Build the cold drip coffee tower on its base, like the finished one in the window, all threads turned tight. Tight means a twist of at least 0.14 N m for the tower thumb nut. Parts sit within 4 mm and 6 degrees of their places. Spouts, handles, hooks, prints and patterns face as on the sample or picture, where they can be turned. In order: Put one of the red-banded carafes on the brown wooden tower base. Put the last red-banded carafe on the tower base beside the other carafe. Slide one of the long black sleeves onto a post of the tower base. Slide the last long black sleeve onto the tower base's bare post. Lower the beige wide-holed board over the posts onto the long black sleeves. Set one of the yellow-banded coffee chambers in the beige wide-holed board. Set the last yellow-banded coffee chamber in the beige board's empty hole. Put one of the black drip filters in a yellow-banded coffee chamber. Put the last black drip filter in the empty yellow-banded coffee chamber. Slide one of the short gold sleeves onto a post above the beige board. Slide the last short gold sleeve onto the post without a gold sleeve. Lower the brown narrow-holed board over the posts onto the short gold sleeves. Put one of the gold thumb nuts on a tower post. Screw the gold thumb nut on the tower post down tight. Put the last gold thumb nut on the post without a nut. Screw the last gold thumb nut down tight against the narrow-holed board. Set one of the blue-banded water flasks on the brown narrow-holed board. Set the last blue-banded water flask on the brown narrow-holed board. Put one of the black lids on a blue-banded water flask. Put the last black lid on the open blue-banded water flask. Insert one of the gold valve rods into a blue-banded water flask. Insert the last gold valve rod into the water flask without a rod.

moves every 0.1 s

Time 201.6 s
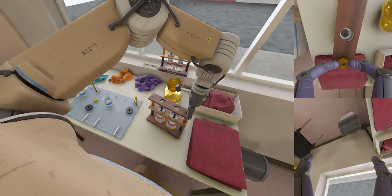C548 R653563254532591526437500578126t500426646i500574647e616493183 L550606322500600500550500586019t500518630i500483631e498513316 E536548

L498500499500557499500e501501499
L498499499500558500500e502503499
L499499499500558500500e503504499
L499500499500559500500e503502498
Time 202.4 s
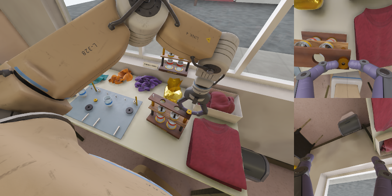C548 R653563254532591526437500578126t500426646i500574647e616493183 L550605322500600500582500443019t500519630i500484631e498512316 E536548

L498500498500559500500e502502499
L498499498500559500500
L498500498500557500500
L498500498500555500500t500493496i500513493
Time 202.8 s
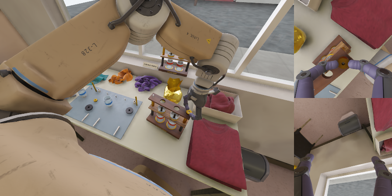C548 R652563254532591526437500578126t500426646i500574647e616493183 L550606322500600500512500401019t500518629i500483631e498511314 E536548

L498499499500535500500t500497499i500505498
L498499499500512500500t500501500i500499500
L498499499500481500500t500504500i500497500
L498499499500456499500t500505500i500496500
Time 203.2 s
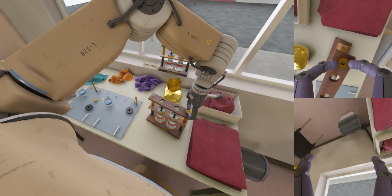C548 R652563254532591526437500578126t500426646i500574647e616493183 L550606322500600500492500400022t500520629i500481631e498510314 E536548

L498499499500444499500
L498499500500442500500t500501500
L498499499500443500500i500498500
L498499499500442500500
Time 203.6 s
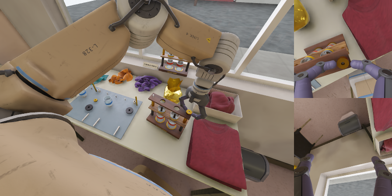C548 R653563254532591526437500578126t500426646i500574647e616493183 L550606322500600500567500426028t500523630i500479631e498514317 E536548

L498499500500443500500i500499500
L498499500500441500500
L498499499500442500500
L498499499500442500500e502506500
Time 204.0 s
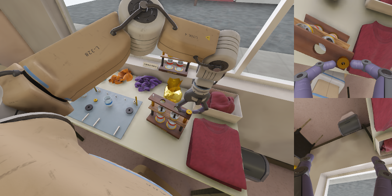C548 R653563254532591526437500578126t500426646i500574647e616493183 L550606322500600500600500500029t500523630i500478631e498519319 E536548

L498499500500443500500
L499498500500443500500e502501498
L498499500500442500500e502498497
L498499499500442500500
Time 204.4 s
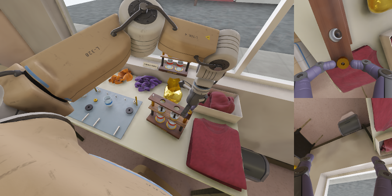C548 R653563254532591526437500578126t500426646i500574647e616493183 L550606322500600500567500574029t500523630i500478631e498519319 E536548

L498499499500442500500e501501499
L498499499500443500500e502501498
L498498499500443500500e502501498
L499498499500442500500e502501498
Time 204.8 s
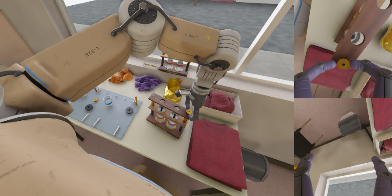C548 R653563254532591526437500578126t500426646i500574647e616493183 L550606322500600500491500600029t500523630i500478631e498519319 E536548

L498499500500442500500e502501498
L498499500500442500500e502501498
L498499500500441500500e501501499
L499498499500443499500e502502499
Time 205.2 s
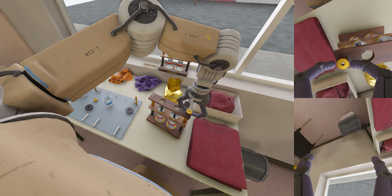C548 R653563254532591526437500578126t500426646i500574647e616493183 L550605322500600500421500561029t500523630i500478631e498519319 E536548

L498499499500441499500e502502499
L498499499500442500500e502501498
L498499500500443500500e502501498
L498499500500443500500t500495501i500506500e502503499
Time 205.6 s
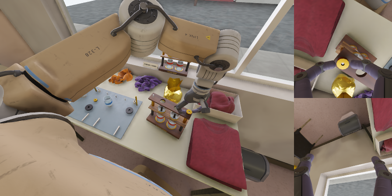C548 R653563254532591526437500578126t500426646i500574647e616493183 L550606322500600500402500482029t500523630i500478631e498519319 E536548

L498499500500442500500e502503499
L498499499500445500500
L498499499500463500500t500500499i500501499
L498499499500485499500t500498498i500507496
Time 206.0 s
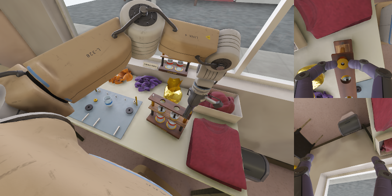C548 R653563254532591526437500578126t500426646i500574647e616493183 L550606322500600500438500422021t500519630i500481632e498521319 E536548

Lt500494496i500514493
Lt500491495i500518490
hold
Lt500490495i500518491
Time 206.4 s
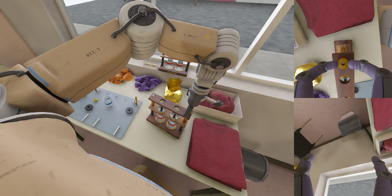C548 R652563254532591526437500578126t500426646i500574647e616493183 L550606322500600500440500420019t500518629i500483630e497521320 E536548

L498499499500504500500
L498499499500523500500e502495496
L498499499500544500500i500518490
L498499499500556500500
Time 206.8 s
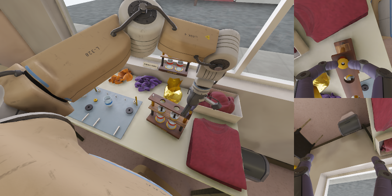C548 R652563254532591526437500578126t500426646i500574647e616493183 L550606322500600500419500441019t500518629i500483631e497519319 E536548

L498499499500559500500e502488493
L498499499500558500500
L498499499500559500500
L498499499500558500500
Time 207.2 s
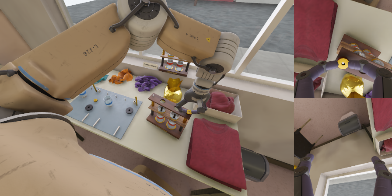C548 R653563254532591526437500578126t500426646i500574647e616493183 L550606322500600500402500522018t500518630i500483631e498514317 E536548

L498499499500557500500e502496495
L498499499501559500500e501500498
L498499499500559500500
L498499500500558500500e501503500
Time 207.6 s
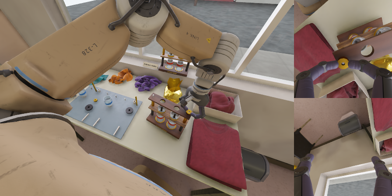C548 R652563254532591526437500578126t500426646i500574647e616493183 L550606322500600500451500587018t500518630i500483631e498512315 E536548

L498499500500557499500e501504501
L498499499500557499500t500491495i500516491e501503501
L498499499500559500500
L498500499500558500500e503502498
